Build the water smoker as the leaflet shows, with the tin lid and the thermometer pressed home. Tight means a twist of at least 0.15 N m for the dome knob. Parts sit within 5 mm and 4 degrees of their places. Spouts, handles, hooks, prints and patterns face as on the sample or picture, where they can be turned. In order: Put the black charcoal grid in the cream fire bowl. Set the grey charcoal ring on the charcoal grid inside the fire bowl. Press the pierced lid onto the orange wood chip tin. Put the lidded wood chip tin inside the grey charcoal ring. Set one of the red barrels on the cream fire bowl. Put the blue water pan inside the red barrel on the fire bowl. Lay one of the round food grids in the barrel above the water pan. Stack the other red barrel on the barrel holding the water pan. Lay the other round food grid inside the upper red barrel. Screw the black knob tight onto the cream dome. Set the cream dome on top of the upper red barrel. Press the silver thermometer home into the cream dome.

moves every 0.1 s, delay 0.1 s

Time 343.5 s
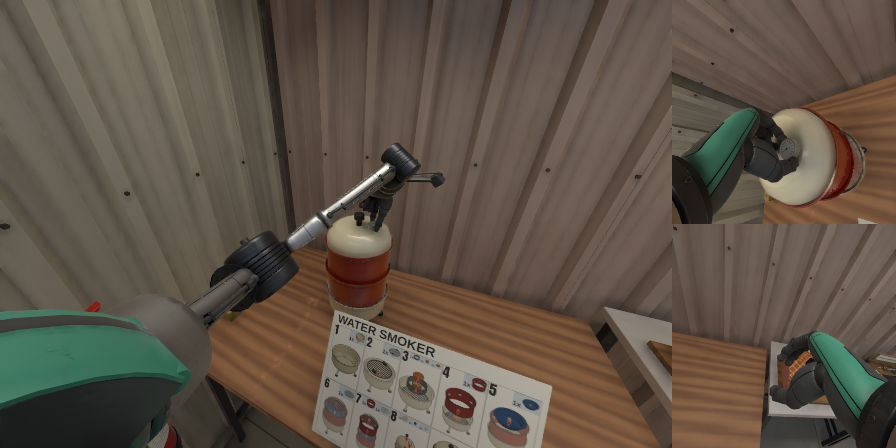C528 R659571280492590542566473570040t515519624i523574626m506574625r490540566l479539559e614537165 L528572391481598502504502400017t518475624i514431625m506455563r490457556l478458550e469557325 E532526

Lt500501500i501499500
Lt500501500i501498500
Lt500502500
Lt500505500i500496500m500500501
Lt498505500i500496500m500501505r500501502l500501501
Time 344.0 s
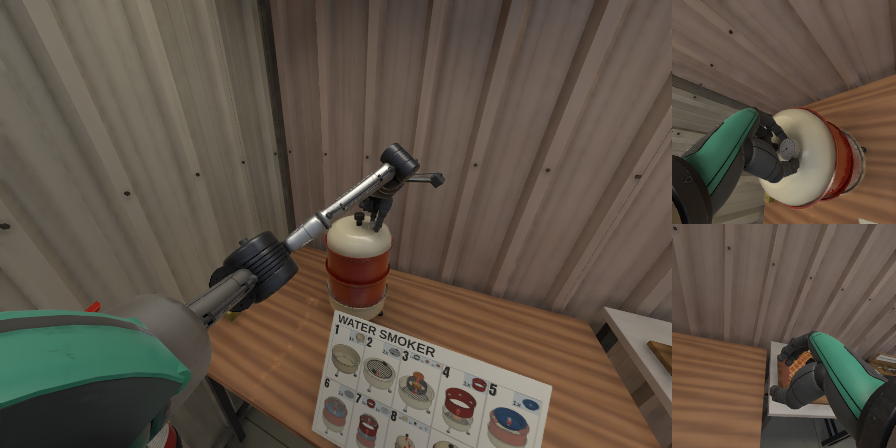C528 R659571280492590542566473570040t515519624i523574626m506574625r490540566l479539559e614537165 L528572391481598502503502400021t519478625i515428626m506455563r490457556l478458550e468557325 E532526

Lm500502507r500502506l501502505
Lt497501500m500502508r500502504l501503505
Lm500500506r500502507l501501506
Lm500499504r500501505
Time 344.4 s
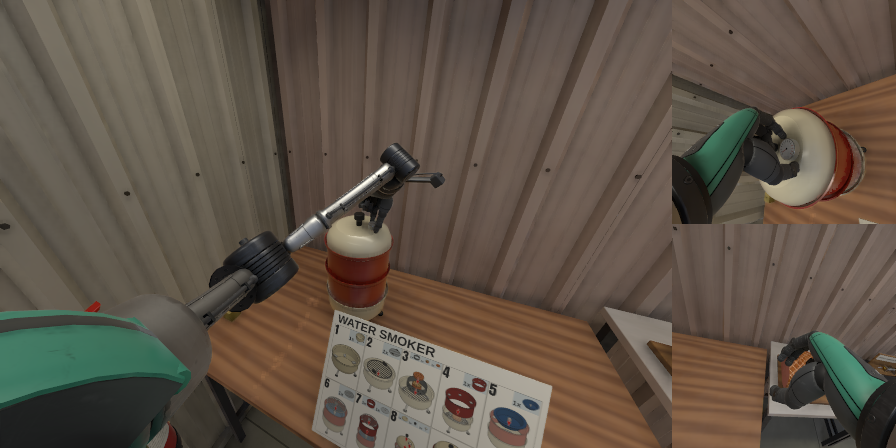C528 R659571280492590542566473570040t515519624i523574626m506574625r490540566l479539559e614537165 L528572391481598502503502400026t516482625i515425626m506457571r490459560l479461555e468557325 E532526

Ll500500503
Lm500500502r500500502l500500502
Lm500500501
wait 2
L500500500t500499500i500502500
L500501500t500497500i500503500
Lt500495500i500506500
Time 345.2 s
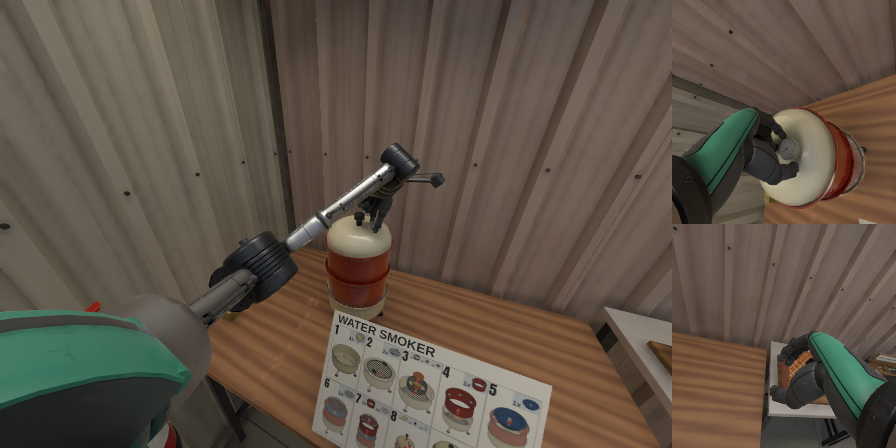C528 R659571280492590542566473570040t515519624i523574626m506574625r490540566l479539559e614537165 L528572391481598502503502400026t515482625i515425626m506456574r490460566l479461559e468557325 E532526

Lt500495500i500506500
Lt500495500i500506500
Lt500495500i500501500
Lt500496499i500505499
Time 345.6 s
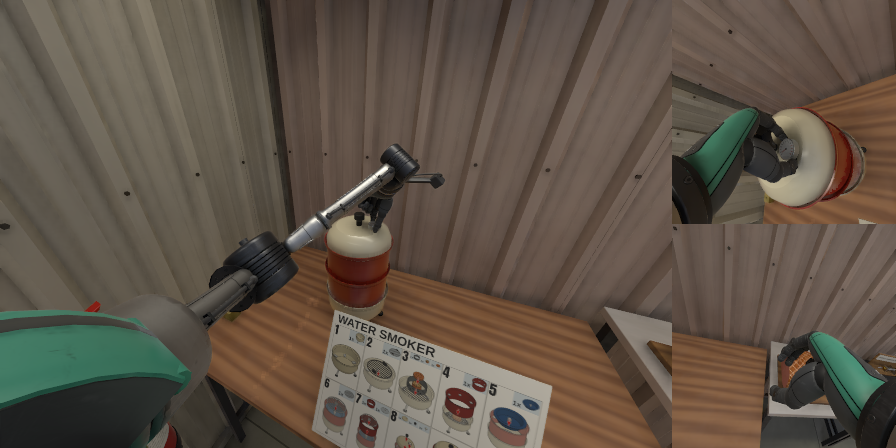C528 R659571280492590542566473570040t515519624i523574626m506574625r490540566l479539559e614537165 L528572391481598502503502400018t515476625i515430626m506456574r490460566l479461559e468557325 E532526

Lt500492498i501510497m500500497r500499498l500500498
Lt500490497i501513496r500500497l501500497
Lm500500497
Lt500488497i501512497m500500497r500500497l501499498
L500499500m500500497r500500497l500500498
Lt501488498m500500497l500500498
Lm500500497r500500497l500500498
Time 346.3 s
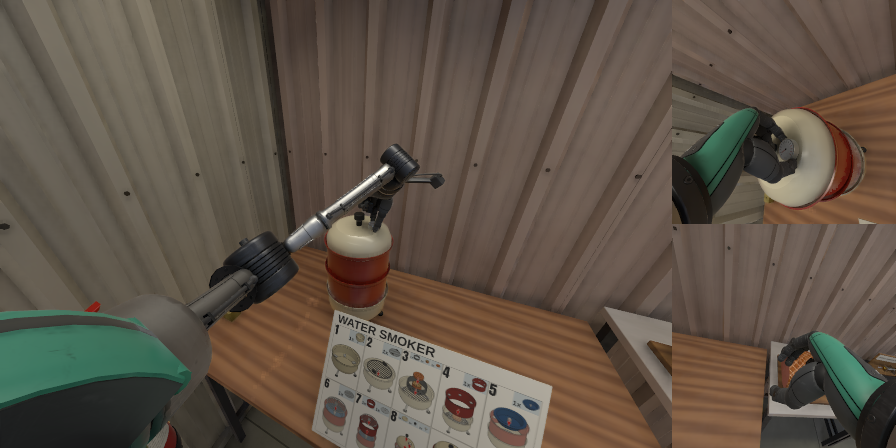C528 R659571280492590542566473570040t515519624i523574626m506574625r490540566l479539559e614537165 L528573391481598502503502400017t515476624i515432625m507456569r490460561l479460555e468557325 E532526

hold
Lm500500497r500499497l500499498
hold
Lm500500497l500499498
Lm500499498r499499499
L500499499500503500500
